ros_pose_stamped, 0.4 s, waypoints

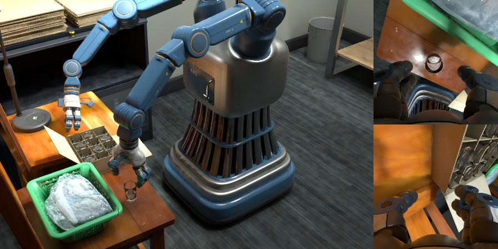R 677 -158 522, 38 51 -77, 5 82 57, 60, tips 0 -42 116, 15 40 117, -15 40 117. L 646 252 546, 9 0 -100, 50 -87 4, 74, tips 0 49 116, 15 -47 118, -15 -47 118. Camera 1144 1306 1523, -47 -68 -56, -82 57 0
right_pose: {position: {x: 0.6766, y: -0.1584, z: 0.5217}, orientation: {x: 0.081, y: 0.937, z: 0.290, w: 0.179}}
right_gripper: {position: 0.0602}
right_thumb: {thumb_x: 0.0000, thumb_y: -0.0423, thumb_z: 0.1159}
right_index: {index_x: 0.0153, index_y: 0.0405, index_z: 0.1169}
right_middle: {middle_x: -0.0153, middle_y: 0.0405, middle_z: 0.1169}
left_pose: {position: {x: 0.6459, y: 0.2523, z: 0.5456}, orientation: {x: 0.965, y: 0.258, z: 0.045, w: 0.010}}
left_gripper: {position: 0.0737}
left_thumb: {thumb_x: 0.0000, thumb_y: 0.0488, thumb_z: 0.1162}
left_index: {index_x: 0.0152, index_y: -0.0475, index_z: 0.1175}
left_middle: {middle_x: -0.0152, middle_y: -0.0475, middle_z: 0.1175}

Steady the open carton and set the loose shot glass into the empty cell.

right_pose: {position: {x: 0.6771, y: -0.1591, z: 0.5134}, orientation: {x: 0.081, y: 0.937, z: 0.290, w: 0.179}}
right_gripper: {position: 0.0604}
right_thumb: {thumb_x: 0.0000, thumb_y: -0.0427, thumb_z: 0.1157}
right_index: {index_x: 0.0153, index_y: 0.0406, index_z: 0.1169}
right_middle: {middle_x: -0.0153, middle_y: 0.0406, middle_z: 0.1169}
left_pose: {position: {x: 0.6445, y: 0.2520, z: 0.5331}, orientation: {x: 0.965, y: 0.258, z: 0.045, w: 0.010}}
left_gripper: {position: 0.0637}
left_thumb: {thumb_x: 0.0000, thumb_y: 0.0438, thumb_z: 0.1162}
left_index: {index_x: 0.0152, index_y: -0.0425, index_z: 0.1175}
left_middle: {middle_x: -0.0152, middle_y: -0.0425, middle_z: 0.1175}
